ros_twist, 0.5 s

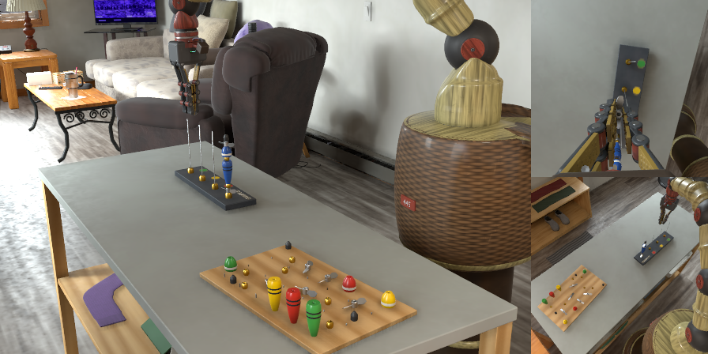R 620 -429 234, -1 2 -100, -96 -27 0, 9. Base. Camera 1149 1339 628, -37 -88 -31, -92 39 -3

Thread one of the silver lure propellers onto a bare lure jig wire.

twist: {linear: {x: -0.007, y: -0.150, z: -0.023}, angular: {x: 0.01, y: 0.00, z: 0.12}}
gripper: {position: 0.000}
cmd_vel: {linear: {x: 0.000, y: 0.000}, angular: {z: 0.000}}
